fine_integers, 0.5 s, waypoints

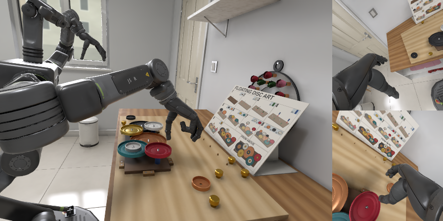R 465 -436 133, 0 0 -100, 94 -35 0, 67, tips 15 6 125, 24 88 126, 6 88 126, -10 40 66, -21 39 60. L 280 248 348, 0 0 -100, -100 0 0, 96, tips 15 12 123, 21 -106 124, 4 -106 125, -13 -107 122, -28 -104 102. Base. Camera 158 -883 372, 46 84 -27, 89 -46 7
46542,-43570,13326,25769,17970,-2,6711,1516,578,12452,2399,8770,12571,625,8806,12560,-952,4018,6556,-2135,3939,5965,27978,24807,34810,22207,-22209,64,9600,1508,1200,12309,2109,-10567,12423,398,-10621,12530,-1253,-10690,12154,-2814,-10439,10221,0,0,0

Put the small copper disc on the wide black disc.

46966,-46154,15173,25769,17969,-1,6768,1520,542,12450,2395,8839,12567,621,8840,12561,-951,4017,6564,-2120,3941,5974,27978,24809,34810,22208,-22211,73,9600,1508,1199,12309,2109,-10565,12424,398,-10619,12530,-1253,-10689,12154,-2814,-10439,10221,4,2,2
